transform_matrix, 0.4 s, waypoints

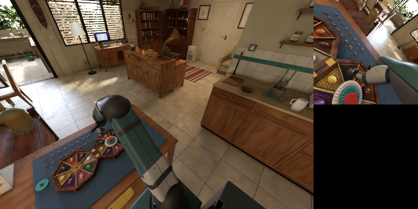R 657 17 953, -23 -10 -97, 96 14 -24, 0, tips 56 46 116, 20 45 119, 5 40 64. Base. Camera 2 113 1650, 57 -55 -61, -70 -72 0
matrix: -0.155 0.962 -0.225 0.657 0.986 0.136 -0.097 0.017 -0.062 -0.237 -0.969 0.953; gripper: 0.000; thumb: 0.056 0.046 0.116; index: 0.020 0.045 0.119; middle: 0.005 0.040 0.064
base: 0.000 0.000 0.000

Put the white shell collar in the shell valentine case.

matrix: 0.209 0.973 -0.099 0.663 0.977 -0.212 -0.015 -0.153 -0.036 -0.094 -0.995 0.949; thumb: 0.056 0.047 0.115; index: 0.021 0.046 0.120
